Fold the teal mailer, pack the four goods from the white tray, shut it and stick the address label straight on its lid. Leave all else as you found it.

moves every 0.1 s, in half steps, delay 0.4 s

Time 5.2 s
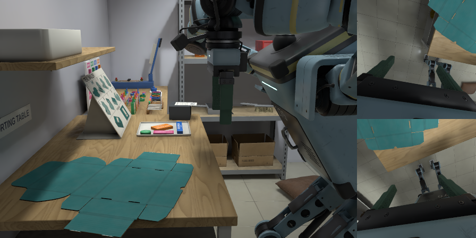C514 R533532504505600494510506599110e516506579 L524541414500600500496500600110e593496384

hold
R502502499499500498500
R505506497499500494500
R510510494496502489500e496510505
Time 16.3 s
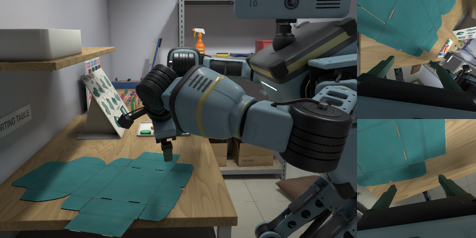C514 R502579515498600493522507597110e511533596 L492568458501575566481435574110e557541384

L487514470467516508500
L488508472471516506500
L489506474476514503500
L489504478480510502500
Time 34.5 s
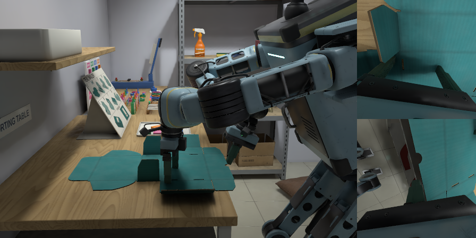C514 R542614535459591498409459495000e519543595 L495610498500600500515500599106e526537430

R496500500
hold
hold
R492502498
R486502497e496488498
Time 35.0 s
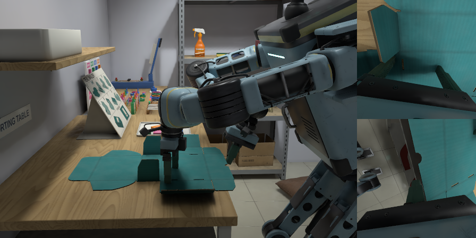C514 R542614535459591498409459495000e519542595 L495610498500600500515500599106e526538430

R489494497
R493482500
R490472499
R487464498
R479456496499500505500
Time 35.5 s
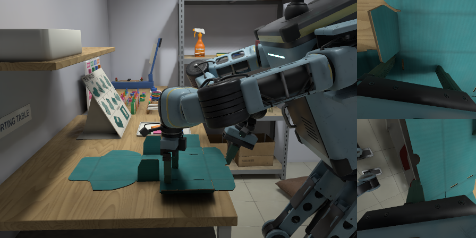C514 R541614534459591498409459495000e518541595 L495610498500600500515500599106e526537430

R469452495498498508500
R459454494499500503500
R453458495500500496500
R448468494499500491500
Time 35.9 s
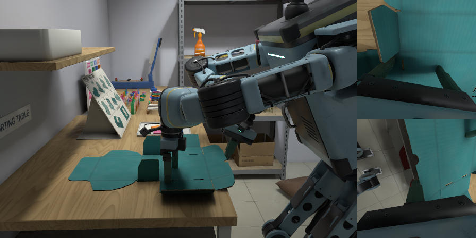C514 R540609535459591498409459495000e517538596 L495610498500600500515500599106e526537430

R448478494501500486500
R446486495500500484500e504466530
R445494493499500487500
R446504495498500489500
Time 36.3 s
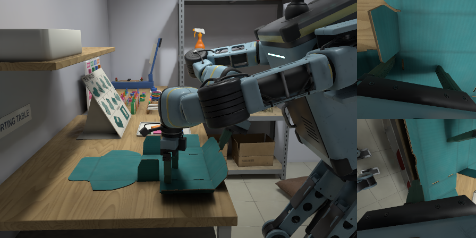C514 R533599534459591498409459495000e517529600 L495610498500600500515500599106e526537430

R449510496499500491500
R456516496
R463520496
R470522497 L502518499
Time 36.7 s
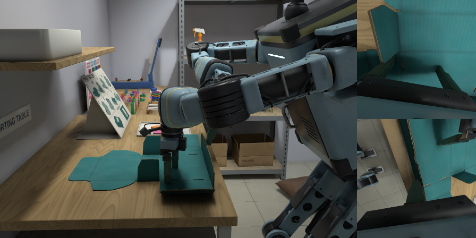C514 R523596534470595499405470494000e517522606 L495610498500600500515500599106e526538430

R476520498
R485514498
R490504499
R501472506
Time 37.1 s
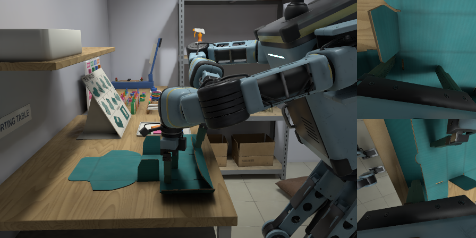C514 R514599533474597499404474494000e518523608 L495610498500600500515500599106e526538430

R516440519499500498500e506458526
R535430544501500486500
R553440566501500471500
R562468582502500464500
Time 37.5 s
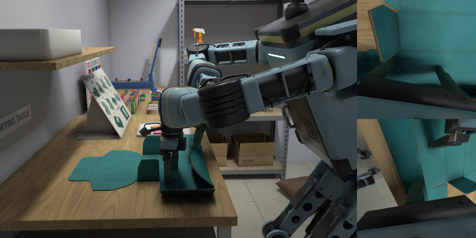C514 R512601533474597499404474494000e518524608 L495610498500600500515500599106e526538430

R564496588504500463500
R556534578503500470500
R542568563501500478500e537534550
R523592542
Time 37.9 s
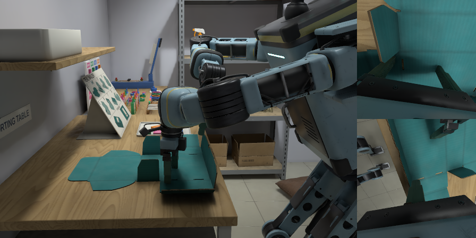C514 R520587542485599499401485495000e522516618 L495610498500600500514500599106e526537430

R506594522
R501564509
R498526504
R498506501500500500500
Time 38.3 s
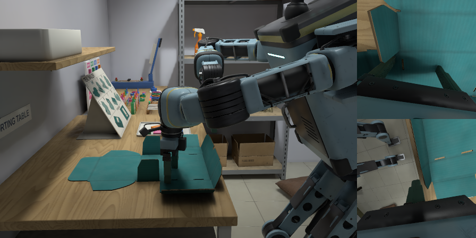C514 R532594558507600500400507494000e531520634 L495610498500600500514500599106e526537430

hold
hold
R474488504498500508500
R450478506494498517500
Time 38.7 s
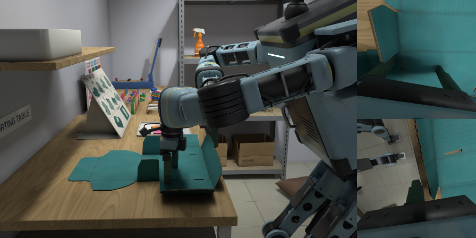C514 R533608561508600500400508494000e533527635 L495610498500600500514500599106e526537430

R443478501494498513500
R443484494496500505500e494484494
R439492483494500501500e486488485
R436498471490500499500e483496480
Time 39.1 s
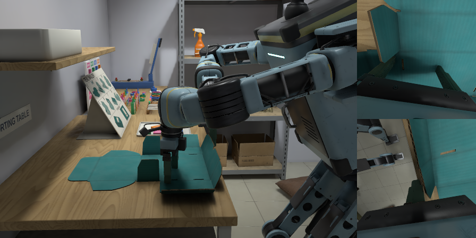C514 R529606562503600499400503494000e534527635 L495610498500600500514500599106e526537430

R442502458490500499500
R452508450488500500500
R470512441486500499500
R487512438486500499500
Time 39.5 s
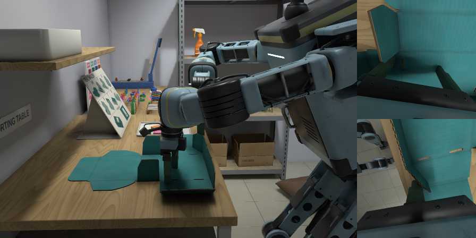C514 R517603560500600494400499493000e533523636 L495610498500600500514500599106e526538430

R506508440486500499500
R519506447486500499500
R527504456487500498500
R533502466490500499500e496508489
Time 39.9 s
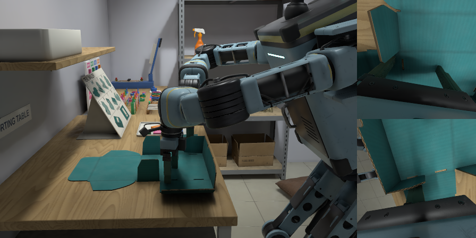C514 R508605548500599485400499494000e528526629 L495610498500600500514500599106e526538430

R529500478493500500500
R522500489495500499500
R511502496497500499500
hold
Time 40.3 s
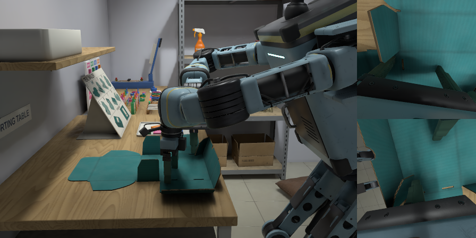C514 R513606537501597475400500493000e526530624 L495610498500600500514500599106e526538430

hold
R494500501502500499500
R470500501514500501500
R444500500530500503500
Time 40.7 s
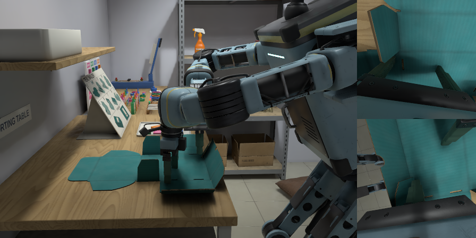C514 R517606535501596472400499493000e526531624 L495610498500600500514500599106e526538430

R428500496536500502500
R427498495533500501540 L501514497497502499484
R459498497522500501540 L501494495
R494500501508500502540e493490481 L506468490497496499460
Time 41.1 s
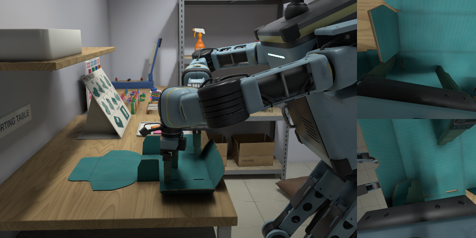C514 R513606535500598480400499493000e525530621 L495610498500600500514500599106e526538430

R507502503501500502540 L519432484500476500470
R504502500498500501540 L539414484503458501460
R502508499500500500530 L571426490501468497460
R500516500 L596446501500490493460
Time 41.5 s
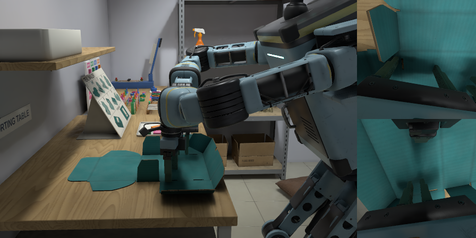C514 R502605534500600499400500493019e518527607 L495609498501600499515501599090e526537430

R500530500 L606458502501500490467
R500536500 L607464492501500490500e511482472
R500524500 L603480466500500493500
L594502442500500493500
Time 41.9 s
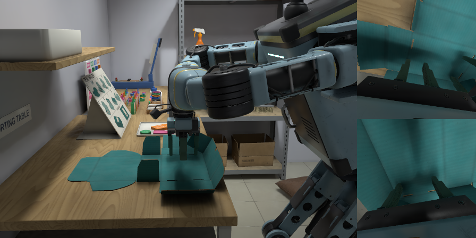C514 R502606534499600500400499493078e518526607 L507592495502600500493500600025e527530422

L576536436500500493500
L555568444
R500516500 L532596460
L512602477
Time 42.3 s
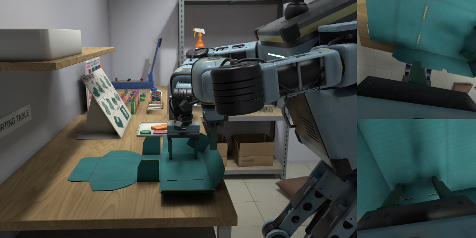C514 R502610534499600500400499493078e518529606 L530586490506600500493500600000e531527415

L504566491
L499522498
L497502499
hold
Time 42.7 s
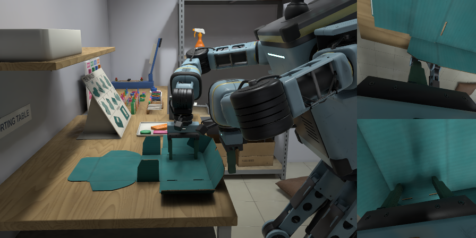C514 R502610534499600500400499493078e518529606 L540602479509600501492500600000e540535403

hold
hold
L497500502
hold
hold
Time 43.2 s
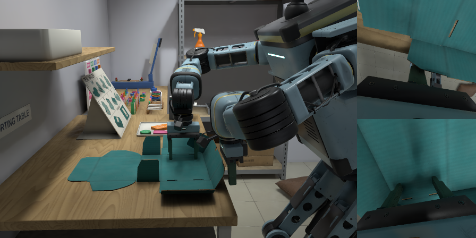C514 R502610534499600500400500493078e518529606 L540607478509600500493500600000e542539403

hold
L472490496501500509500
L447478492501500518500
L440478494504500514500e499474491
L441486498506500506500
L437494507507500500500
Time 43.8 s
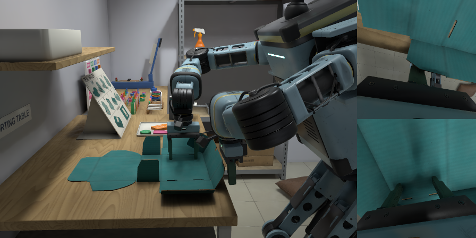C514 R502610534499600500400499493078e518529606 L540607479509600500493500600000e542539403

L434498518507500500500
L438502532510500501500
L442508544513500502500
L460512554514500501500
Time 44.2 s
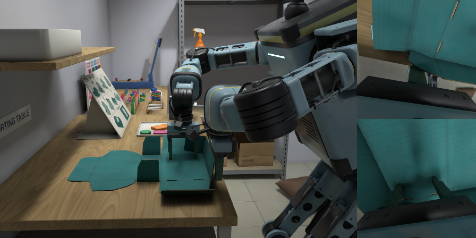C514 R502610534499600500400499493078e518529606 L528603478500600503493497600000e542535402

L477510560514500501500
L499510561514500501500
L513508557513500502500
L522504549513500502500
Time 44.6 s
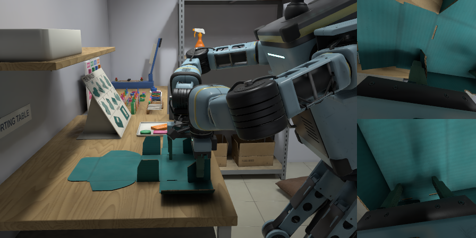C514 R502610534499600500400499493078e518529606 L515604484500599511493489599000e538536407

L526502540510500501500
L524500525507500500500
L520500514505500501500
L510502506
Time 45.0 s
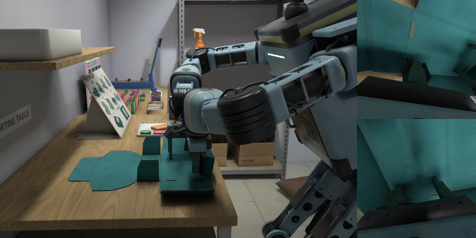C514 R502610534499600500400499493078e518529606 L514606497499598521493479598000e535540413

L503502501502500499500
hold
L493500497
L470498492e494486501
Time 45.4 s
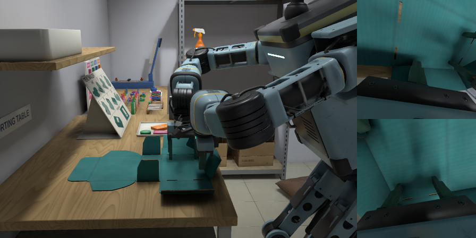C514 R502610534499600500400500493078e518529606 L519606504498596527493473596000e535543414

L442494488
L415488483
L394482479497500499500
L388480480489500497500
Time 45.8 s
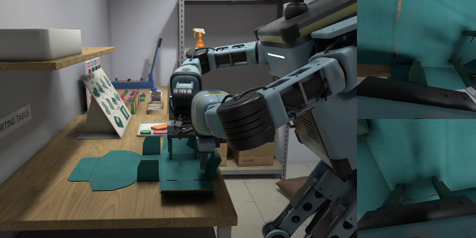C514 R502610534499600500400499493078e518529606 L520606504498596527493472596000e535543414

L388482483482500497500
L386486484476500495500
L389488482475500496500
L401492482477500497500
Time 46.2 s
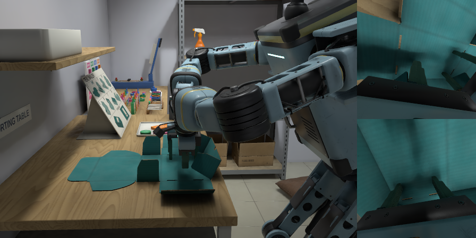C514 R502610534499600500400499493078e518529606 L502603500499596527493473596000e533539416

L413498479480500498500
L427500476485500498500
L455506467490500499500
L481510460
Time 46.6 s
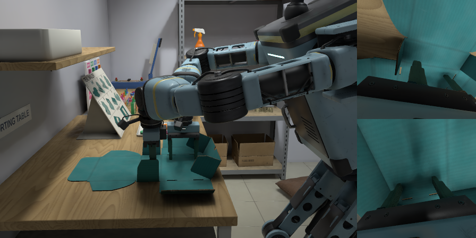C514 R502610534499600500400499493078e518529606 L478599497502599511493489599000e524534432

L504510463
L512506474
L509504488
L502502496
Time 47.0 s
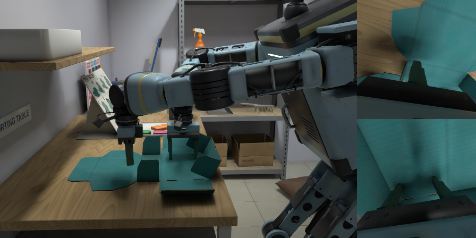C514 R502610534499600500400500493078e518529606 L463599492504600501493500600000e521532446

hold
hold
L509498499
L520494498500502500500
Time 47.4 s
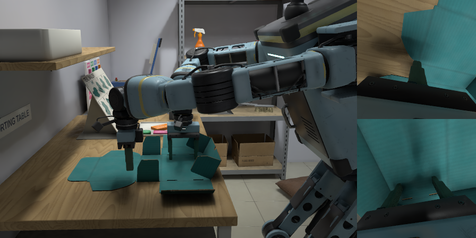C514 R502610534499600500400499493078e518529606 L464600486504600500493500600000e522532440

L522486498501502502500
L524476502500500504500
L533472504500500507500
L541474503499500510500
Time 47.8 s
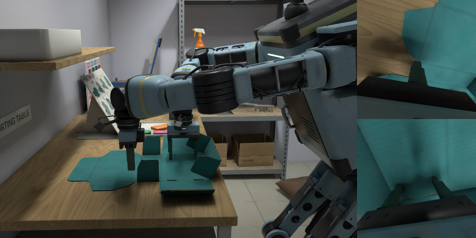C514 R502610534499600500400500493078e518529606 L466600486504600500493500600000e522532439

L551482504500500512500
L557490506499500514500
L561502505498500515500
L561510505498502515500
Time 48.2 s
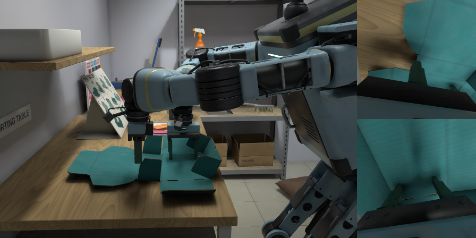C514 R502610534500600500400500492078e518529606 L472593486497600500493500600000e524529431

L559522505498502515500e514502473
L552532502499500514500
L542538501499500510500
L531540500499500505500
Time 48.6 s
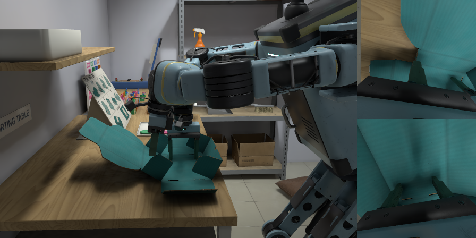C514 R503610534499600500400500492078e518529606 L483588487483598499493500600000e527526421

L515538498499500503500
L505534497499500503500
L497532495
hold
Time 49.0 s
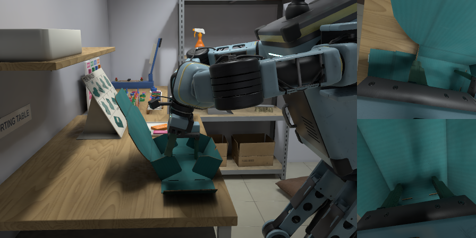C514 R503610534499600500400499492078e518529606 L493590488471596498494500600000e530525416

hold
L490526494
L495530496
L500532496
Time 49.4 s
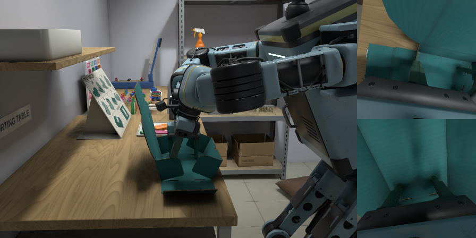C514 R503610534499600500400499492078e518529606 L496591488470595498494500600000e530526415

L502534496
L504536495
hold
L494530494499498498500
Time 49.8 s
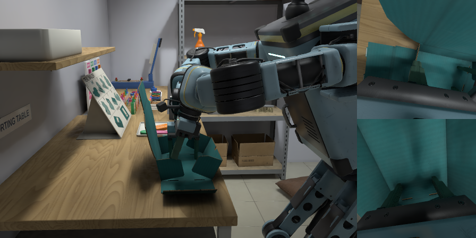C514 R503610534499600500400499492078e518529606 L497592488470595498494500600000e530527415

hold
hold
R499478503499502498518
R500440504500502496500
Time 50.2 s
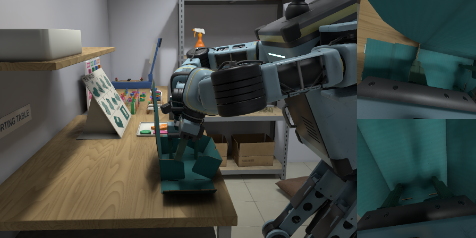C514 R503610534499600500400499492078e518529606 L500593488469595498494500600000e531528415

R498414504500500496500e499448514
R504414507500500493500e501448513
R504422519500500493500
R501440537500500493500
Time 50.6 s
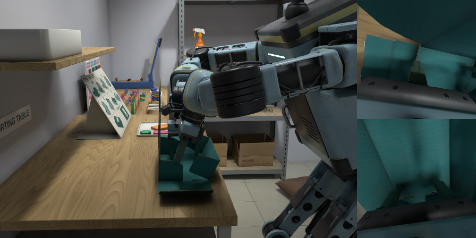C514 R503606535501600500400501493087e518528606 L499594488469595498494500600000e531528415

R503482547500500493500
R502522550500500493500
R501536532
R499528510502498499490
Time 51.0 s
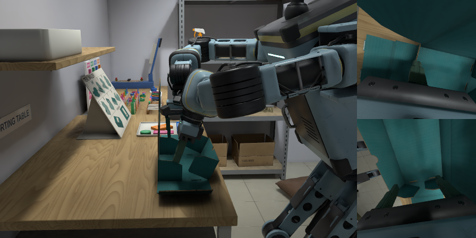C514 R504588538505600500400505493096e519518611 L499594488468595498494500600000e531528415

R495518499
R489510497500500500485
R490512499499502503500
R490510499500500504491
